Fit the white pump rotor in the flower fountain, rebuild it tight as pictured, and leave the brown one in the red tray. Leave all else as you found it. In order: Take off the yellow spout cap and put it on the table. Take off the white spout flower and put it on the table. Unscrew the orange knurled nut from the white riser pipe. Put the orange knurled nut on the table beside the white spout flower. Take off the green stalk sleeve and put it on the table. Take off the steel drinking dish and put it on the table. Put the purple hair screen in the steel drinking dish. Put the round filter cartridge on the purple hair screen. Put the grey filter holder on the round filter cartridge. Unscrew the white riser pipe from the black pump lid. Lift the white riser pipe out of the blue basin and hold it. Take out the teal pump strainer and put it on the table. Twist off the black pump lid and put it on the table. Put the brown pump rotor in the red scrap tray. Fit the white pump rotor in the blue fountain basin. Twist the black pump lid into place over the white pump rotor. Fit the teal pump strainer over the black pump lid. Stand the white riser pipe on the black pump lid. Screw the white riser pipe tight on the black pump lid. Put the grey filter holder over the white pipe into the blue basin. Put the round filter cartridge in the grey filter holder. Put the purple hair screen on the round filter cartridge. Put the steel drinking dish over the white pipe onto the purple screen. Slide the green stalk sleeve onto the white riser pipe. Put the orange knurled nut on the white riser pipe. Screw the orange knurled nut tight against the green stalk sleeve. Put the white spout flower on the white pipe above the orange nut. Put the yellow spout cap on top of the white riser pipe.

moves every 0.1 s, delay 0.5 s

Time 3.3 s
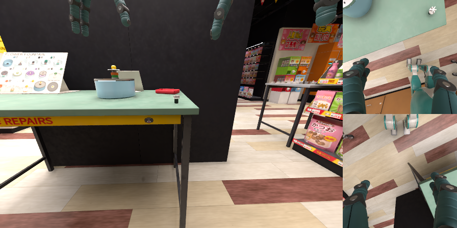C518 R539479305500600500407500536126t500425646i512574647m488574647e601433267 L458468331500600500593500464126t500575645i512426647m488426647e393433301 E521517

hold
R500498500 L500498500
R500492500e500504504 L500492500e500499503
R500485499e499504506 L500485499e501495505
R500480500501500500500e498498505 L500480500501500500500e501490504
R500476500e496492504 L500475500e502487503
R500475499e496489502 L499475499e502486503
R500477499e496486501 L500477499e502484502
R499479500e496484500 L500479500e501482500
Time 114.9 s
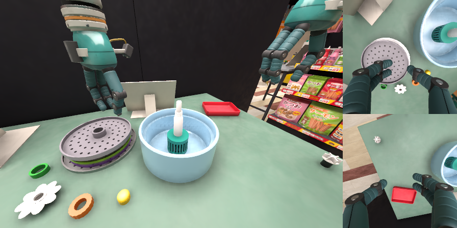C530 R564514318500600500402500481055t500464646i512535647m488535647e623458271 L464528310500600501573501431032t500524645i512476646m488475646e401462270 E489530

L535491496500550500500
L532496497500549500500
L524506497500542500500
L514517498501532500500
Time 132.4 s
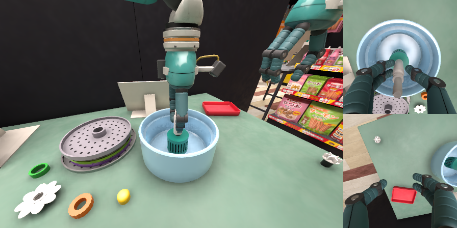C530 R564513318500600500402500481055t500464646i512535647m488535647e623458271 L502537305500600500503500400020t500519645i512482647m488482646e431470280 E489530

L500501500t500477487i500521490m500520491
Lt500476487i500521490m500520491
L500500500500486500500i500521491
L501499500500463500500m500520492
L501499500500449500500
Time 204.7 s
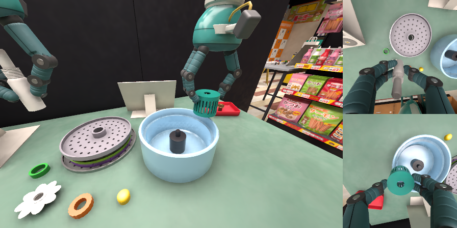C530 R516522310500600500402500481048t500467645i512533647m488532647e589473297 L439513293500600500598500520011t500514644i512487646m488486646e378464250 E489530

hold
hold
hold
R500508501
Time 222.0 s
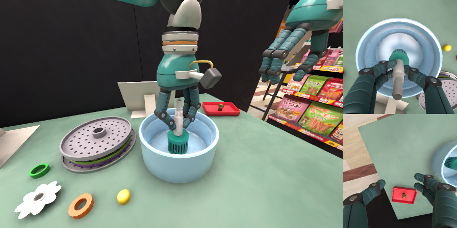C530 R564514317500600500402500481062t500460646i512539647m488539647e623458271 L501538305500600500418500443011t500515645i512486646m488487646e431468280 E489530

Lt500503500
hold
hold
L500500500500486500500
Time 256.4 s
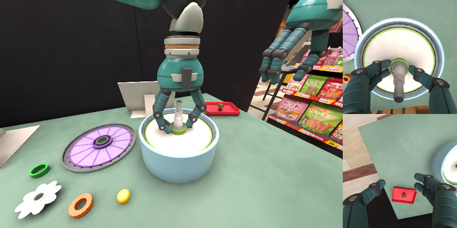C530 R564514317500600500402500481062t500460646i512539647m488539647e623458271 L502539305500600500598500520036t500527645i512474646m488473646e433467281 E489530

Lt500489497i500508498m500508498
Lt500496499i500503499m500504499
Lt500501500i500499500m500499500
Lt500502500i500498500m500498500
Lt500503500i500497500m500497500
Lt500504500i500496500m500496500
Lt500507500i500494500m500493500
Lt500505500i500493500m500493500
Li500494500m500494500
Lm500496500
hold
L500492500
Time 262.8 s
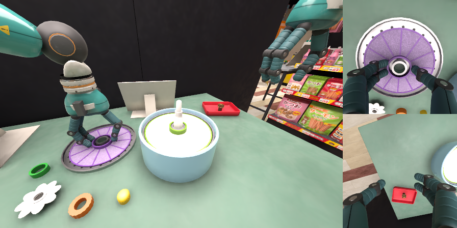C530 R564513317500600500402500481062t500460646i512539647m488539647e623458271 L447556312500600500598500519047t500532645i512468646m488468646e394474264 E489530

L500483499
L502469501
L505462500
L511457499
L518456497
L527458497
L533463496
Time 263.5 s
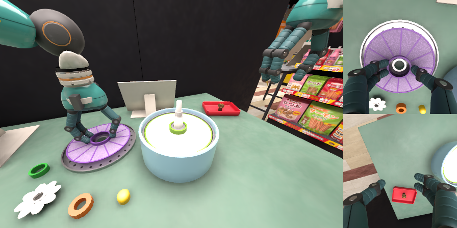C530 R564513317500600500402500481062t500460646i512539647m488539647e623458271 L447551311500600500598500519046t500532645i512469646m488469646e393472264 E489530

L538468496
L541474495e528484515
L544478495
L546482495
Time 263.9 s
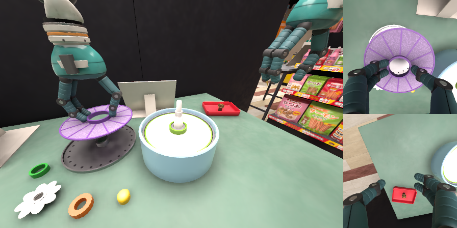C530 R564513317500600500402500481062t500460646i512539647m488539647e623458271 L453532311500600500598500519046t500532645i512469646m488469646e393463265 E489530

L549488494
L548492494
L545497494
L539502495
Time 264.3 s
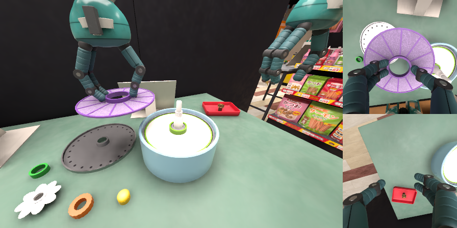C530 R564513317500600500402500481062t500460646i512539647m488539647e623458271 L470518308500600500598500519046t500532645i512469646m488469646e403456271 E489530

L527507497
L515510499
L506507499
hold
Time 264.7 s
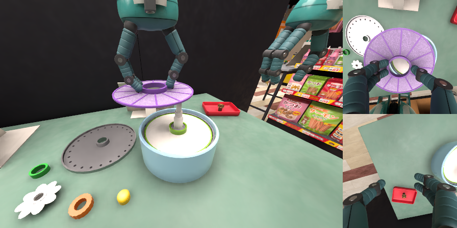C530 R564514317500600500402500481062t500460646i512539647m488539647e623458271 L492514306499600500598501519046t500532645i512469646m488469646e420453277 E489530

hold
hold
L499509501
L499518502500500499500
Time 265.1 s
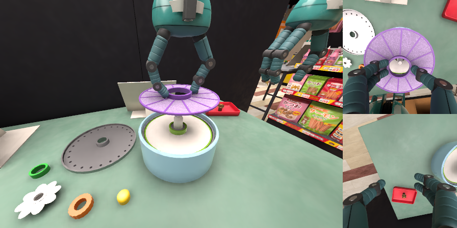C530 R564514317500600500402500481062t500460646i512539647m488539647e623458271 L502517305500600500598500519046t500532645i512469646m488469646e431454280 E489530

L500523501
L500524500
L500526500
L500525500
L500522500
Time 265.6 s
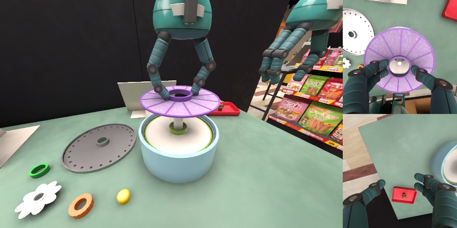C530 R564514317500600500402500481062t500460646i512539647m488539647e623458271 L502518305500600500598500519046t500532645i512469646m488469646e431455280 E489530

L500519500
L500515500
L500510500
L500505500
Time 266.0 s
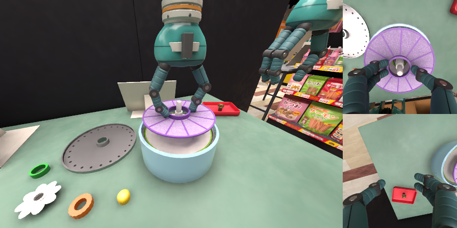C530 R564514317500600500402500481062t500460646i512539647m488539647e623458271 L502529305501600500598499519046t500532645i512469646m488469646e431462281 E489530

hold
hold
L500500500
hold
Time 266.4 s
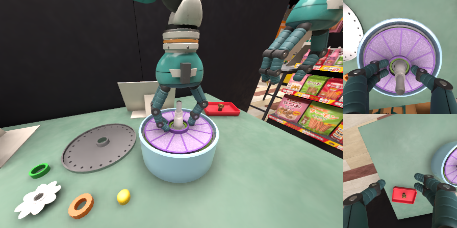C530 R564514317500600500402500481062t500460646i512539647m488539647e623458271 L502538305501600500598499519046t500532645i512469646m488469646e432466281 E489530

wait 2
Lt500491498i500507499m500507499
Lt500496500i500503500m500503500
Lt500501500i500499500m500499500
Lt500502500i500498500m500498500
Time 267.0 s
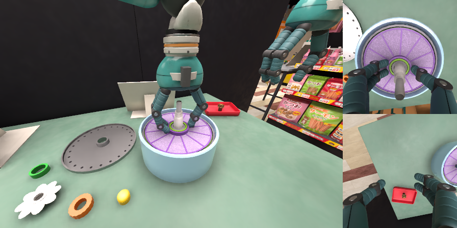C530 R564514317500600500402500481062t500460646i512539647m488539647e623458271 L502538305500600500598500519046t500532645i512469646m488469646e432467281 E489530

Lt500503500i500497500m500497500
Lt500504500i500496500m500496500
Lt500505500i500494500m500494500
Li500493500m500493500
Li500494500
Lm500496500
Li500497500
L500493500i500499500
L500483500
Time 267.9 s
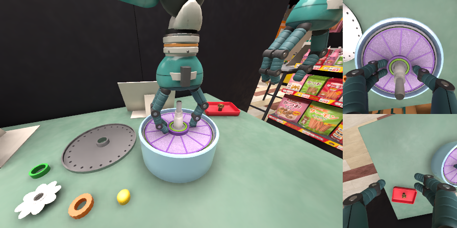C530 R564514317500600500402500481062t500460646i512539647m488539647e623458271 L502538305501600500598499519056t500537646i512465646m488464646e432467281 E489530

L500474500i500502500m500502500
L500468500
L500465500i500502500
L499465500t500497500i500502500m500502500
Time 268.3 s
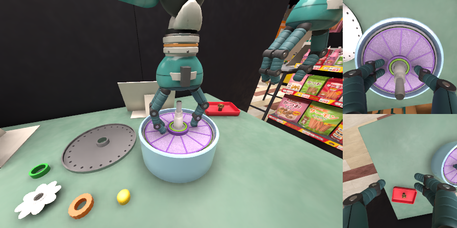C530 R564514317500600500402500481062t500460646i512539647m488539647e623458271 L502538305501600500598499519063t500539646i512459646m488459646e432467281 E489530

L487472502t500495500i500505500m500505500
L472481503t500495500
L459495505t500496500i500505500m500505500
L451508506t500498500i500501500m500501500
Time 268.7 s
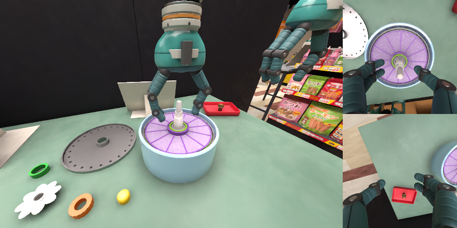C530 R564514317500600500402500481062t500460646i512539647m488539647e623458271 L502528305501600500598499519062t500539646i512460646m488460646e431461280 E489530

L450517506t500495499i500504500m500504500
L451521506t500499500i500501500m500501500
L452524506500500501500t500495499i500504500m500504500
L454527506t500502500i500501500m500501500
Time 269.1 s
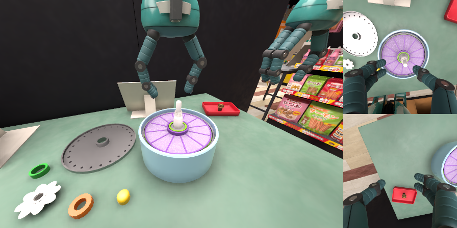C530 R564514317500600500402500481062t500460646i512539647m488539647e623458271 L496515306501600500598499519055t500536646i512464646m488464646e425454279 E489530

L457530505
L459534505
L466536504
L474537503
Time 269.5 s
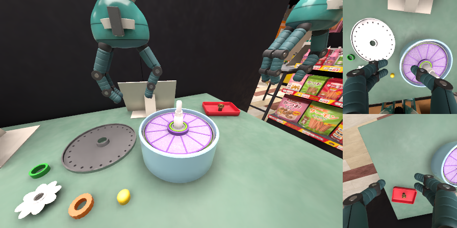C530 R565514317500600500402500481062t500460646i512539647m488539647e623458271 L474521308501600500598499519048t500532645i512467646m488467646e407458273 E489530

L485531502e496512496
L493524501
L499513500
hold
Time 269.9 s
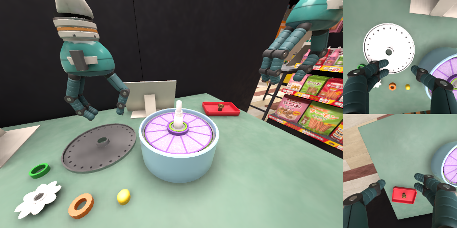C530 R564514317500600500402500481062t500460646i512539647m488539647e623458271 L455535311501600500598499519048t500533645i512468646m488468646e395464266 E489530

hold
hold
L500508500
L500517500t500494499i500505499m500505499
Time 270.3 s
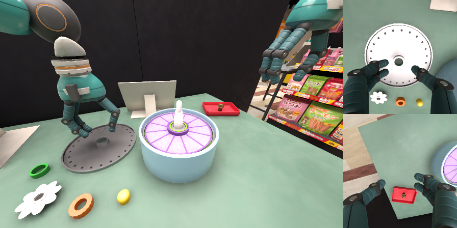C530 R564514317500600500402500481062t500460646i512539647m488539647e623458271 L447548312500600500598500519048t500533645i512468646m488468646e393470264 E489530

L500518499t500497500i500503500m500503500
L500512500t500494499i500505499m500505499
L500506500t500487497i500510498m500510498
Lt500501501i500500501m500499501
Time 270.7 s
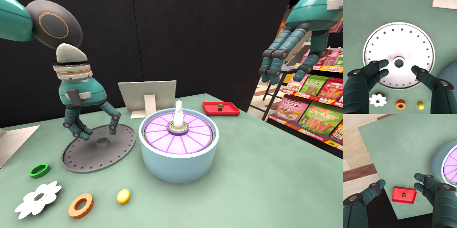C530 R564514317500600500402500481062t500460646i512539647m488539647e623459271 L447550312500600500598500519048t500533645i512468646m488468646e393471264 E489530

Li500497501m500497501
Lt500504502i500501501m500501501
Lt500501500i500504500
hold
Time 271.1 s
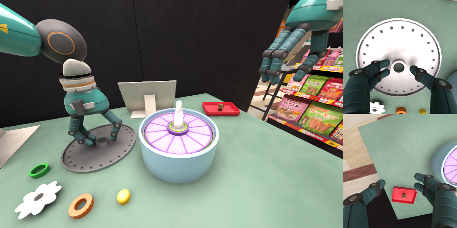C530 R564514317500600500402500481062t500460646i512539647m488539647e623459271 L447556312500600500598500519041t500530645i512471646m488471646e393475264 E489530

Li500504500m500504500
Li500504500m500504500
Li500505500m500504500
L500500500i500499500m500504500
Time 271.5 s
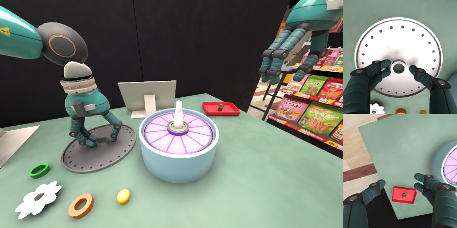C530 R564514317500600500402500481062t500460646i512539647m488539647e623459271 L447557311500600500598500519039t500529646i512473646m488473646e394475264 E489530

Lm500504500
Lm500505500
Lt500496499i500504499m500503499
Lt500488497i500511497m500508497
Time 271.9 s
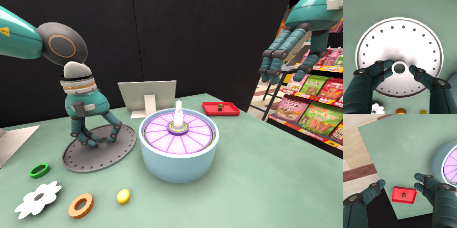C530 R564514317500600500402500481062t500460646i512539647m488539647e623459271 L447557311500600500598500519033t500528645i512478646m488478646e394475264 E489530

Lt500485496i500513496m500509496
Lt500492498i500506499m500505498
Lt500491497i500507498m500507497
Lt500489497i500509498m500508497
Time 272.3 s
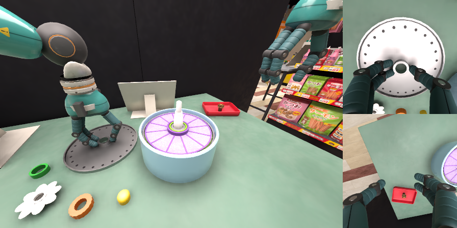C530 R564514317500600500402500481062t500460646i512539647m488539647e623459271 L447557311500600500598500519032t500528645i512477646m488482647e393475264 E489530

Lt500488496i500510497m500509497
Lt500487496i500511497m500511497
L500498500
L500490500
L500480500
L500471500
L502464500t500485495i500512496
L508457500t500483494i500513495m500512495
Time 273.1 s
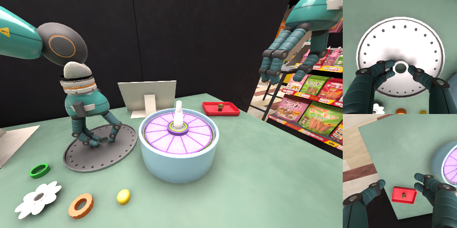C530 R564514317500600500402500481062t500460646i512539647m488539647e623459271 L447557311500600500598500519026t500525645i512482646m488483646e393475264 E489530

L514453499t500481493i500515494m500514494
L523455498t500480493i500516494m500515494
L530459496
L537465495m500514495e523480514
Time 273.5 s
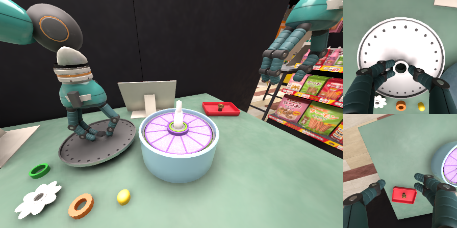C530 R564514317500600500402500481062t500460646i512539647m488539647e623458271 L447549311500600500598500519025t500525645i512482646m488484646e392471263 E489530

L542470495
L546477495499499500500
L548482494
L550487494500500500500
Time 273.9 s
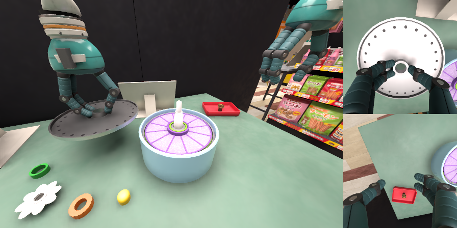C530 R564514317500600500402500481062t500460646i512539647m488539647e623458271 L453530311500600500598499519025t500525645i512482646m488484646e394461265 E489530

L550492494
L547498494
L540503495
L528508496
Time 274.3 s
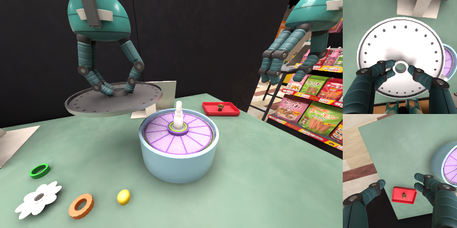C530 R564514317500600500402500481062t500460646i512539647m488539647e623459271 L471516309500600500598500519025t500525645i512482646m488484646e406455272 E489530

L515511498
L506507500
hold
hold
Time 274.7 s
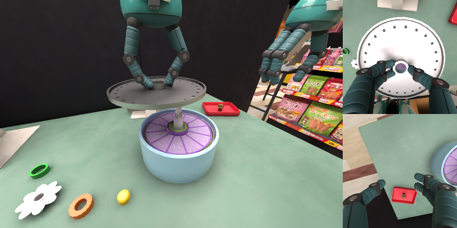C530 R564514317500600500402500481062t500460646i512539647m488539647e623459271 L493513306500600500598500519025t500525645i512482646m488484646e423453278 E489530

L500507498
L500516498
L500521499
L500521500
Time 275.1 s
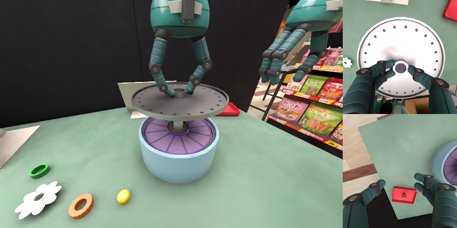C530 R564514317500600500402500481062t500460646i512539647m488539647e623459271 L501517305500600500598500519025t500525645i512482646m488484646e431455280 E489530

L500522499
L500521499
L500518500
L500515500
